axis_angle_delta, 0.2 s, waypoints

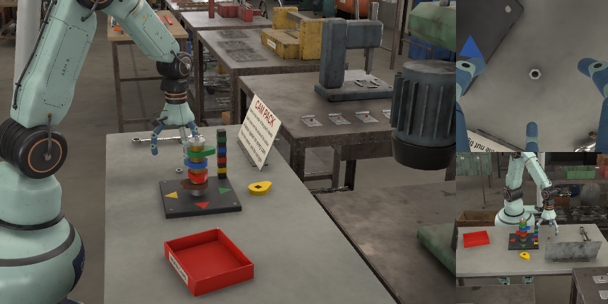R 311 239 70, 1 0 -100, -20 98 0, 124, tips 0 -70 147, 60 35 147, -60 35 147. Base. Camera 186 -1155 640, 17 91 -38, 98 -19 0

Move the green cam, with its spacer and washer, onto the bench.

position: 0.2 -1.2 4.4; rotation: 0.01 -0.02 1.00 1.3; gripper: 10.7; thumb: 0.0 0.5 0.0; index: -1.0 -0.6 0.0; middle: 0.9 -0.5 0.0
